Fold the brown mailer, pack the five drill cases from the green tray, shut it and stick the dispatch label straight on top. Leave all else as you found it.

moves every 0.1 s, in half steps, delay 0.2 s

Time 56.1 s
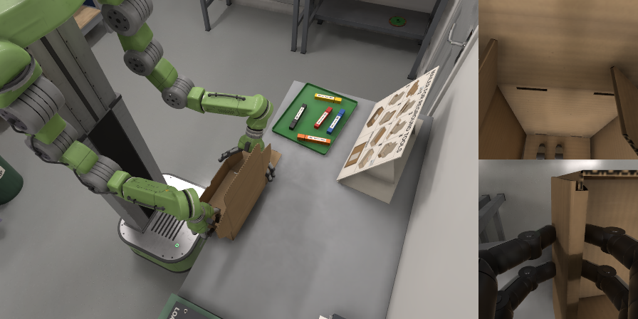C556 R454772363509598516545481587016t519493643i518525645m482524644r482492643e378718384 L486776419475586455589501454126t518601627i518393624m482398629r482604627e428721472

R500494506i500478491m500480491 L496498501i500501500
R498498506500500500500i500482493m500483493 Li500502501
R499500504t500509495r500519489 Li500500499
R499502502
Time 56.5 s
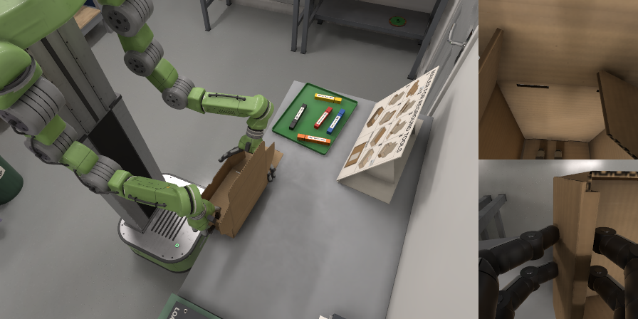C556 R455770365508598515545483587006t519495642i518517642m482515642r482494642e379717384 L486776418475586455589502454126t518601627i518396627m482398629r482602628e428721472

R500502500m500487494 Li500497497
R499504498 Li500495496r500502498
R497504495
R496504493 Li500494495
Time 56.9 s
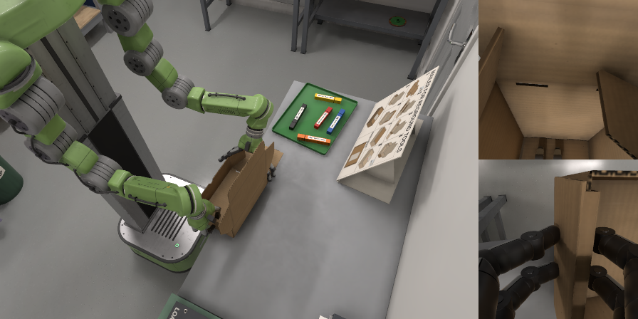C556 R455771365508599515546483587004t519496642i518516642m482515642r482494642e379718384 L486775419475586455589502455126t518601627i518401631m482398629r482601630e428721472

R496506493r500519490
R494506492 Lr500503497
R495506495r500518490 Lr500504497
R497508497
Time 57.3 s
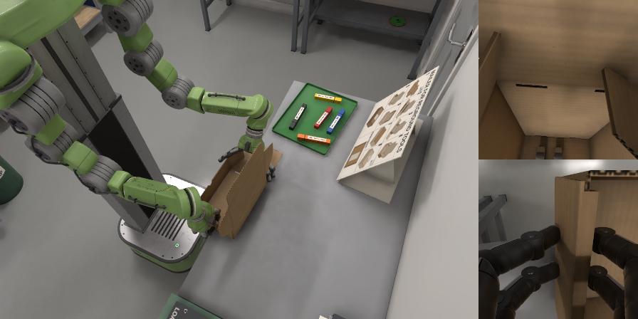C556 R454772364508598515545483587004t519496641i518516642m482515642r482495642e378718384 L486775418475586455589502455126t518601627i518398629m482398629r482600630e428721472

R496508499m500485494 Lr500504497
Lr500502498
Rt500508496r500517491
Ri500484493
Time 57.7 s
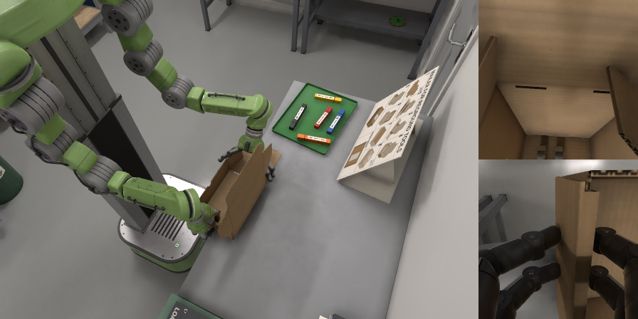C556 R454772363509598515545482587004t519497641i518517642m482516642r482496641e378718384 L485775419475586455589502454126t518601627i518397628m482398629r482604627e428721472

Lr500500499
Rt500502499i500491497m500492497r500509496 L498500499
Rt500497502i500499500m500499500r500501500 Lr500501499
Rt500494503i500503501m500504501r500497502
Rt500492504i500506502m500507502r500494503 Lr500504496
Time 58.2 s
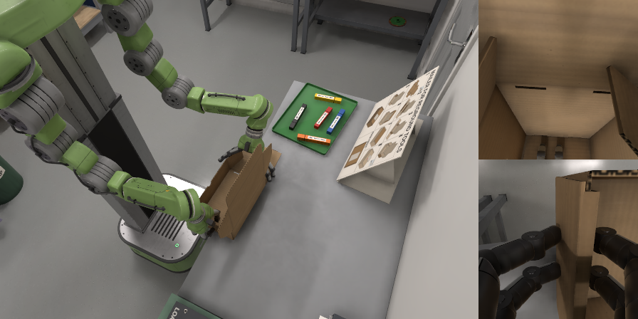C556 R454773363509598515545482587004t519497641i518517642m482516642r482496641e378718384 L486775419475586455589502454126t518601627i518397628m482398629r482600630e428721472

Rt500494502i500508503m500509503 Lr500503497
Rt500502501i500503502m500503502r500500501
Rt500503500i500502501m500501501r500501500 Lr500505496
Rt500497501i500501501m500501501r500497502
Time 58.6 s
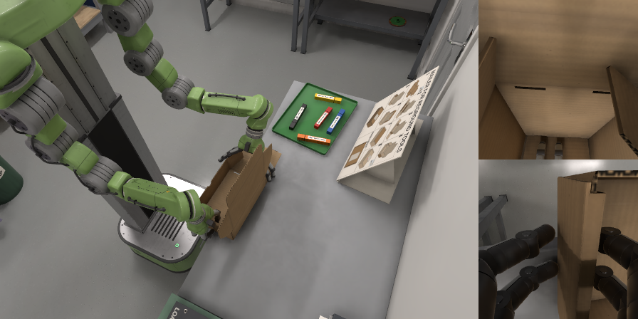C556 R454774363508598515545483587015t519490645i518522644m482521644r482492644e378718384 L486775418475586455589502454126t518601627i518397628m482398629r482601630e428721472

Rt500501501i500497501m500498501r500500502
Ri500497501
Rt500503501i500496501m500496501r500503501
Rt500503500i500496500m500496500r500504500 Lr500501499
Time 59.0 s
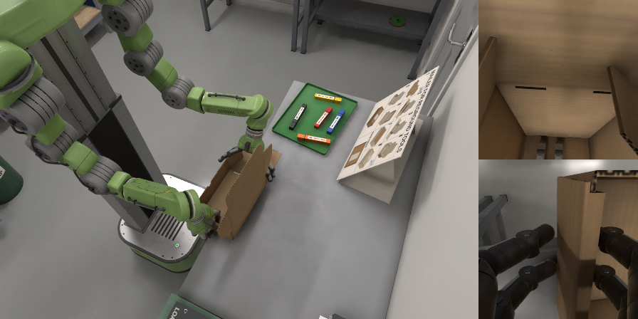C556 R454773363508598515545483587019t519490645i518525646m482525646r482491645e378718384 L485775418475586455589502454126t518601627i518397628m482398629r482604627e428721472

Rt500504500i500495500m500496500r500504500
Ri500495500m500495500 Lr500500499
Rt500500501i500492500m500492500r500497500 Lr500499500
Rt500486500i500497499m500499500r500487499
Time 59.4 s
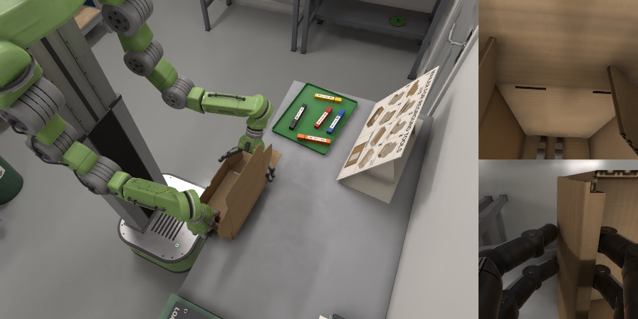C556 R454773363508598515545483587011t519493646i518521647m482521647r482493647e378718384 L486775418475586455589502454126t518601627i518397628m482398629r482604627e428721472

Rt500480499i500502499m500504500r500481499
Rt499481499r500486500 Lr500504497
Rt500493500m500504500r500494501
Rt500501501 Li500498498r500504497
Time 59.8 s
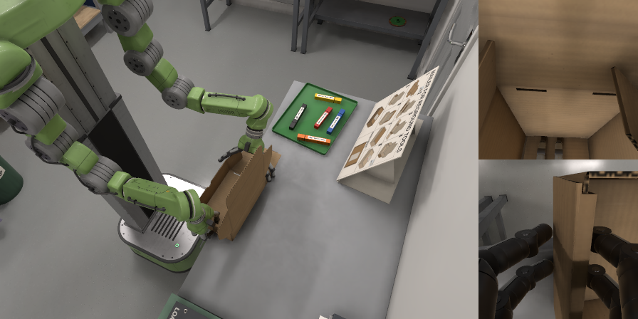C556 R454773363508598515545483587012t519488647i518516647m482516647r482488646e378718384 L485775418475586455589502454126t518601627i518397628m482398629r482600630e428721472

Ri500501500 Lr500503498
Rt500503500r500501500 Lr500501499
hold
R505488504493502502500 Lr500498501
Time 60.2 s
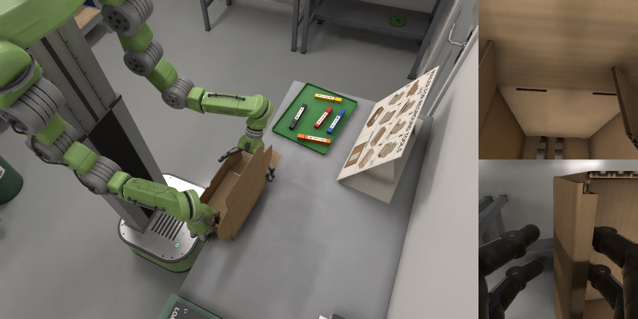C556 R454773363508598515545483587027t519477647i518520646m482521647r482478647e378718384 L485775418475586455589502454126t518601627i518398628m482398629r482605627e428721472

R514468508483506508500 Lr500498501
R516450509480506511500
R515442506485504508500e527472499 Le502502501
R512438501490502506500
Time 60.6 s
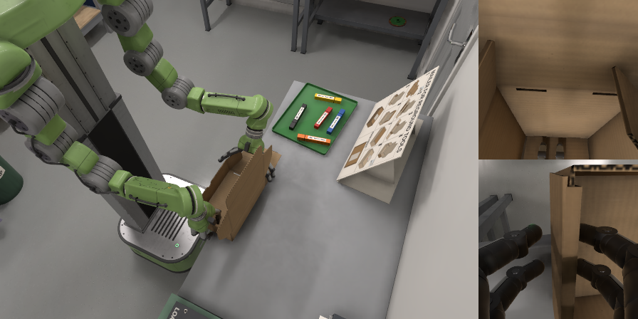C556 R455771363506599510547488587026t519479647i518521646m482521647r482478647e380717384 L485775418475586455589502454126t518601627i518398628m482398629r482602629e428721472

R508438500493500504500m500499500r500501500
R506456502495498503500t500505500i500496500m500495500r500506500 Lr500503497
R504480501 Lr500504497
R501496502499500502500t500505500i500496500m500495500r500506500
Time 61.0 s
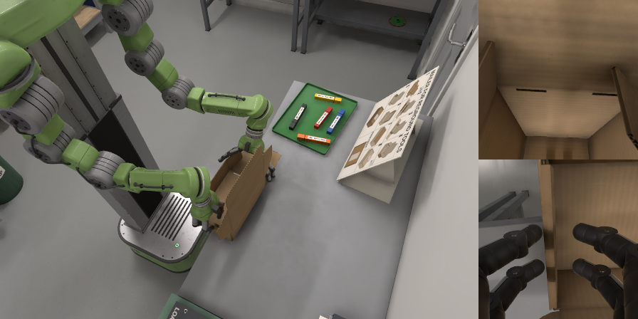C556 R458760364502600502549498587026t519479647i518521646m482521647r482478647e384712384 L486776418475586455589502454126t518601627i518398628m482398629r482600630e428721472

R499502502t500505500i500496500m500495500r500506500 Lr500504497
R499502502t500505500i500496500m500495500r500506500 Lr500502498
R499502502t500505500i500496500m500495500r500506500
R499508504t500505500i500495500m500495500r500506500
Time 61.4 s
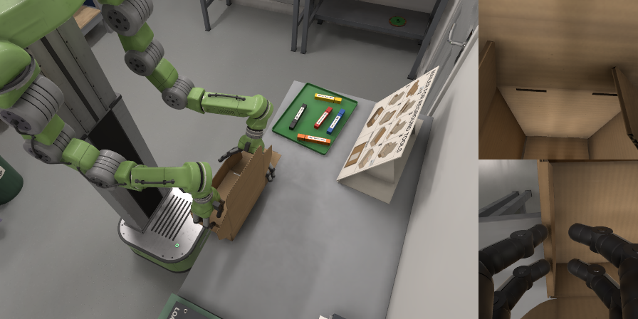C556 R459756364500600500549500587016t519485647i518517646m482516647r482485647e386711384 L486776418475586455589502454126t518601627i518398628m482398629r482604627e428722472

R498518501t500505500i500495500m500495500r500506500 Lr500501499
R498524499t500505500i500495500m500495500r500506500 Lr500501499
R498532501t499504501i500495500m500494500
R499536504t499503501i500495500
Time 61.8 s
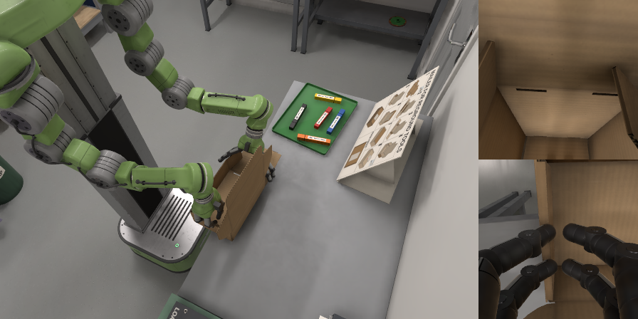C556 R459757364500600500549500587004t519492646i518511646m482510647r482492647e386711384 L485775418475586455589502454126t518601627i518398628m482398629r482603628e428721472

R499534504i500495500
R502500499t500504498i500491497m500489496r500507497 Li500499499r500499500
R498472499t500506497i500490496m500488495r500510495 Li500499500
R493458502t500504497i500493496m500491495r500507496 Li500499500
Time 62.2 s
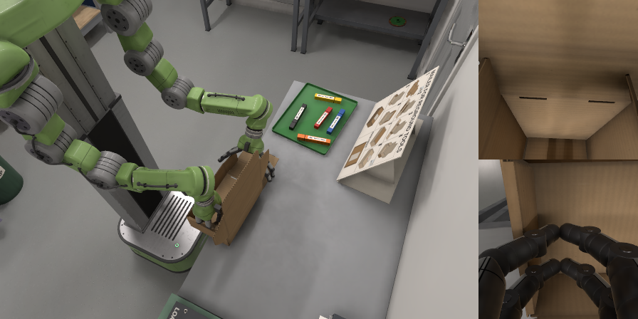C556 R459762365499600500549500587000t518495647i518508648m482508648r482495648e386713384 L485776418475586455589502454126t518601627i518398628m482398629r482603628e428722472

R495454503t500499499i500497498m500496497r500502498 Li500501500
R513470522t500496500i500502499m500502499r500496499 Li500502501r500503498
R539492556t500489501i500509500m500510500r500489500
R551526564t500485500i500515500m500515500r500485500
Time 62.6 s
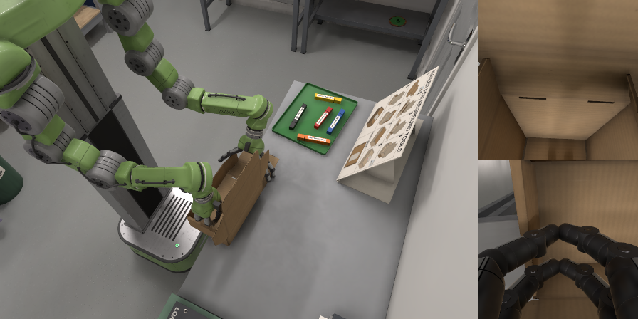C556 R459755365500600500549500587000t518494646i518507647m482507647r482494647e386711384 L485775419475586455589501454126t518601627i518397628m482398629r482599631e428722472

R549562549t500482500i500519500m500519500r500481500
R537584525t500482500i500519500m500519500r500481500
R523588508t500483500i500518500m500518500r500481500
R511576499r500487500
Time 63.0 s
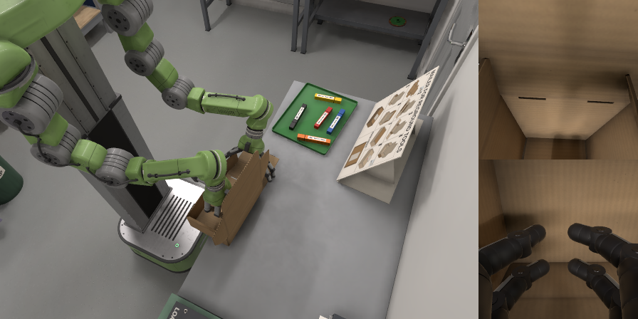C556 R468760375499600500549501587024t518479647i518519647m482519647r482481647e393712386 L486776418475586455589502454126t518601627i518398629m482398629r482602629e428722472

R505558495
R504536495
Ri500502500m500503500
hold
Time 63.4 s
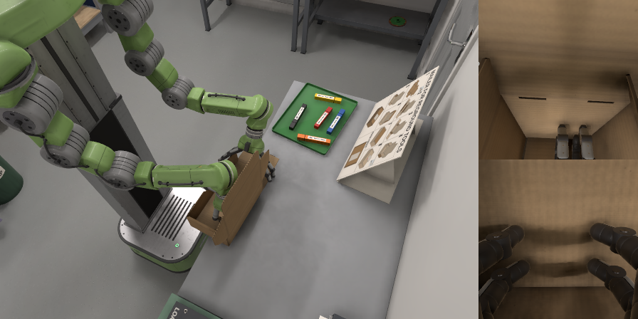C556 R472775376500600500549500587057t518463647i518536646m482535646r482463646e396715386 L485775418475586455589501454126t518601627i518398629m482398629r482602629e428722472

Ri500503501m500504501
Rr500499501
Rm500505501 L497496503501502498500
Ri500504501 L482480520506508493500
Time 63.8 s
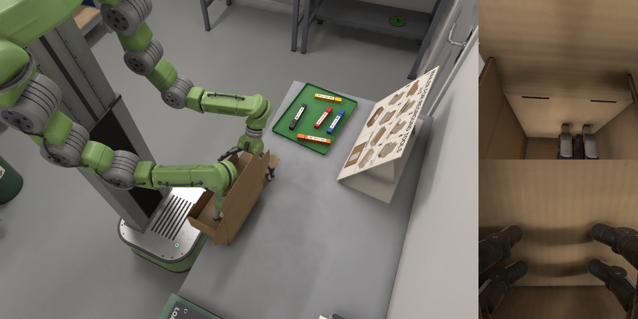C556 R472775376501600500549500587057t518463646i518536646m482535646r482463646e396715386 L485775419475586455589501454126t518601627i518398629m482398629r482602628e428721472

L466472532513510489500
Ri500505502m500506502r500498502 L448478529518508488500
L439492512520504489500
Rm500507502 L440498484517502492500
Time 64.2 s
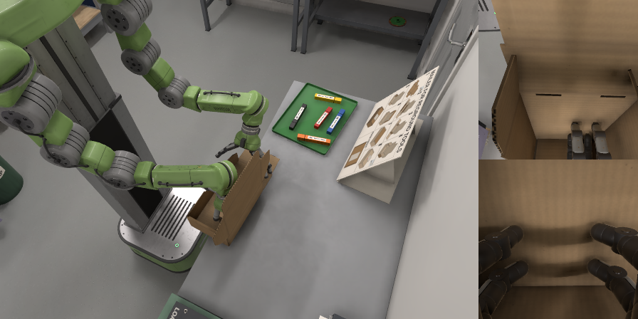C556 R472775376501600500549500587057t518463646i518536646m482536646r482463646e396715386 L482772423478589460587499451126t518601627i518398629m482398629r482602628e423722473

Rm500507501 L451500458514500494500
Ri500506502m500507501 L469500440512500495500
Rm500508501r500497502 L487500432509502496500
Rr500496502 L509498430507502496500
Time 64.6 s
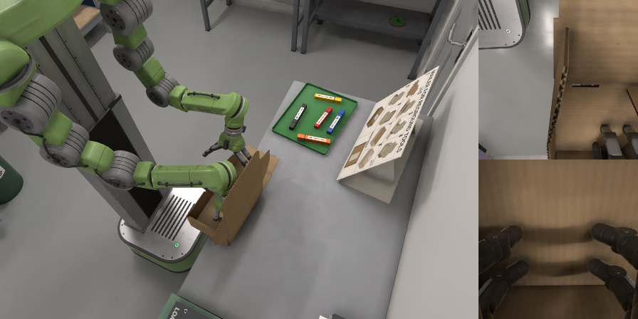C556 R472775376501600500549499587058t518462647i518536646m482536647r482464646e396715386 L471771423484594470586499450126t518601627i518398629m482398629r482603628e414722476

L524492442507494498500t500496503i500505503m500505503r500495503
Ri500507501m500505500r500496501 L533470478508474502500t500490508i500511506m500511506r500489506
L536450514509454505500t500488510i500513508m500513508r500487508
Rm500504500r500495501 L532442536511436505500t500488509i500513508m500513508r500488508
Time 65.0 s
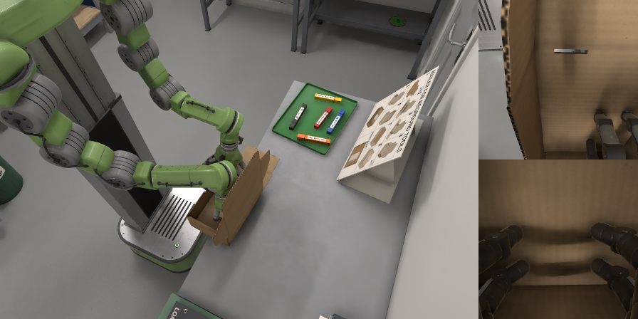C556 R472775376501600500549499587058t518462647i518536647m482539647r482464647e396715386 L470770408487597477587500451126t518600627i518399630m482399630r482601630e419721470

Ri500507501m500503500 L526442549512424508500t500489509i500512509m500512509r500488509
Ri500508501 L521446560512420509500t500490508i500511508m500511508r500488508
Rm500502500r500495501 L513454566512420509500t500490506i500511507m500511507r500487507
Rr500494501 L502466575514420508500t500489505i500513505m500513505r500486505
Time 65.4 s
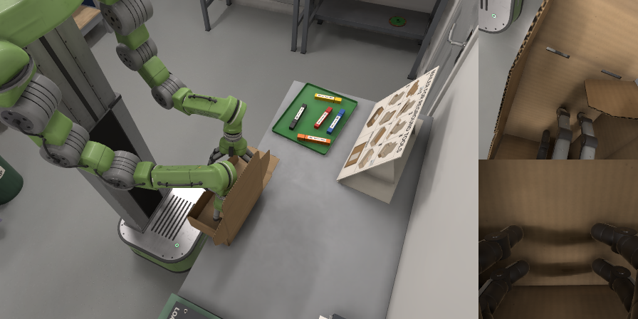C556 R472775376501600500549499587058t518462647i518536647m482540647r482463646e396715386 L476759414493598480600505493126t518586639i518414639m482414639r482586639e421718470

Ri500509501m500501500 L495480579516420509500t500490503i500513503m500514503r500488503
Rr500494502 L485502579516418511500i500511501m500511501r500490501
Rm500500501 L479524571514422510500t500495500i500511500m500511500r500489500
Ri500510501 L476544556512436508500t500496500i500511500m500511500r500489500
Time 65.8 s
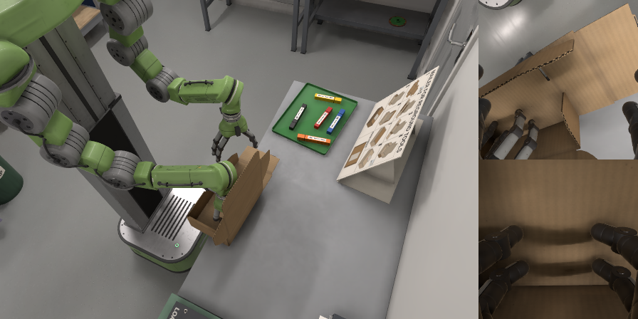C556 R472775376501600500549499587058t518462647i518536646m482540647r482463646e396715386 L477751429497599486586509549126t518573646i518429646m482429647r482570647e416713474

Rm500499500 L481558538509452505500t500494500i500512500m500511500r500489500
Rm500499500r500493502 L490568522506474502500t500490500i500512500m500511500r500489500
Ri500509501 L506562502t500490500i500512500m500511500r500489500
Rm500499500 L535536472t500490500i500512500m500511500r500489500
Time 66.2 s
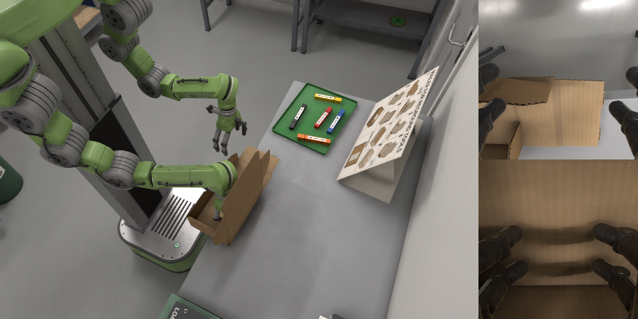C556 R472775376501600500549500587060t518462647i518538646m482540647r482463646e396715386 L473759442497600493553508584107t518566647i518443647m482443647r482557647e407713479

Rm500498500 L553512444t500491500i500512500m500512500r500489500
Rr500493501 L552500425t500491500i500505500m500505500r500496500
L545498417500500500500t500491500i500505500m500505500r500495500
R495522496m500498500 L549498420t500490500i500503500m500503500r500496500
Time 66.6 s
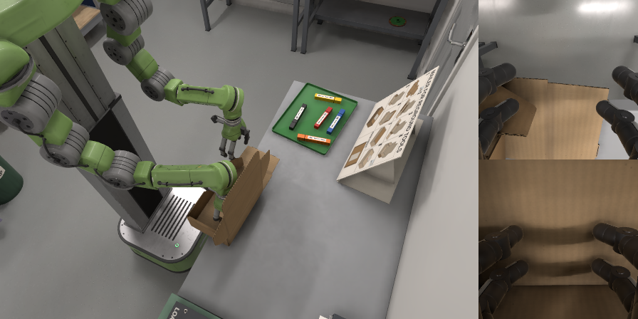C556 R472775376501600500549500587060t518462647i518538646m482539647r482463647e396715386 L478767438497600494550507586080t518553647i518457647m482456647r482544647e413716476

Rm500497500 L543498425t500490500m500502500
L503500428t500498499i500507499m500508499r500492499
Ri500508501 L460500435t500489498i500519496m500520496r500479496
L428500453t500499500i500498500m500499500r500501500
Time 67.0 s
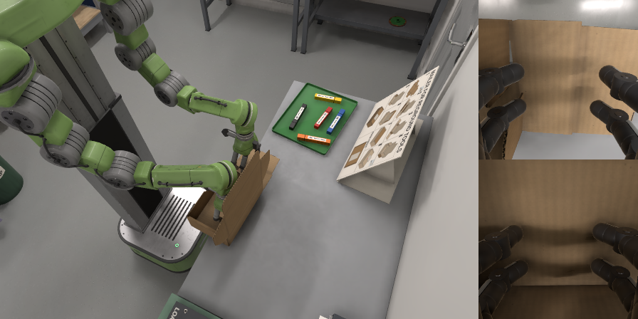C556 R473775376501600500549500587060t518462647i518538646m482539647r482462646e396715386 L488767422497600494550507586062t518541647i518463647m482462647r482539647e426714467

L426490484t500498500i500491501r500506501
Ri500506502 L461458522i500484503
L502436554495500505500t500501500i500489501
L524452581483496508500i500493500
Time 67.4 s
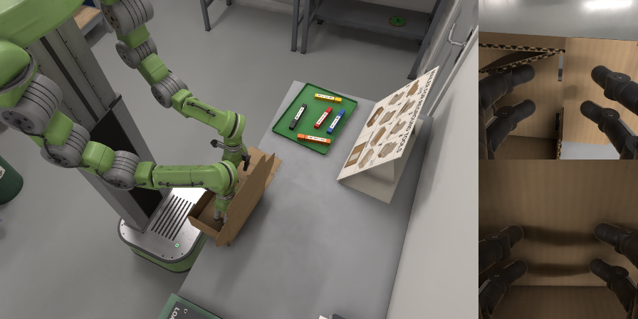C556 R473775376501600500549500587061t518462647i518539646m482538647r482462646e396715386 L478767412497600494550506586048t518536646i518472645m482471645r482530646e421714467

Ri500505502m500500501 L530484595476494512500i500497499e482504535
Rm500501500 L532510602471494515500i500502500e488512530
Ri500505501r500495502e494500500 L534526603471494515500i500505500e496514522
Ri500504501 L534540596472494513500
